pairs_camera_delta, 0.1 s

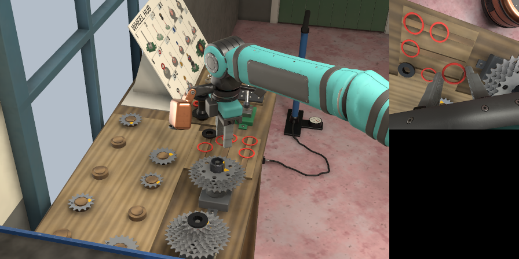R 73 19 1388, 0 82 57, 31 55 -78, 42. Base. Camera 896, 0 -82 -57

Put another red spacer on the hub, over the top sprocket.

position x=-8 y=+3 z=-49 rotation rx=+0.0 ry=+8.6 rz=+6.0 grip=-12 | base forward=+0 left=+0 turn_left=+0.0
